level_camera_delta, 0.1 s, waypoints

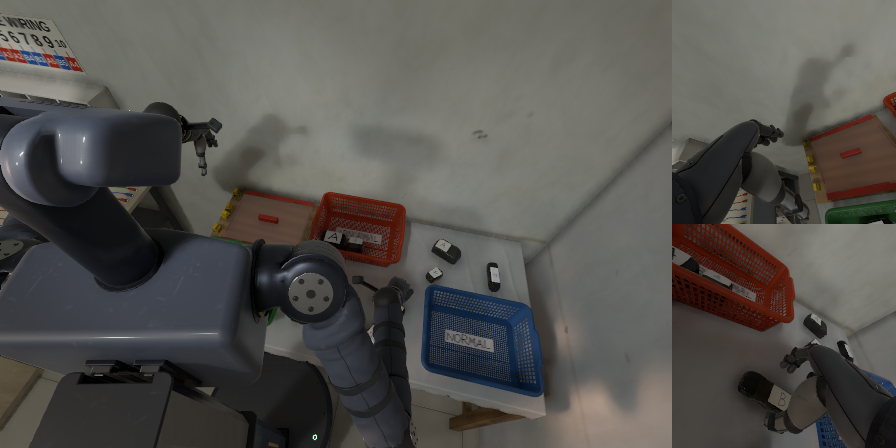R 194 966 420, 0 100 -1, 57 0 82, 69, tips 15 5 124, 24 88 125, 6 89 126, -9 40 66, -22 40 59. L -351 613 688, 0 100 0, 1 0 -100, 96, tips 15 12 123, 21 -106 124, 4 -106 125, -13 -107 122, -28 -104 102. Base. Camera 1780, 1 80 60, 100 -2 0

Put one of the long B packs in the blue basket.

R500508499500500500494t500505500i500495500m500495500r500500500l500500500 L500500500 B500500500
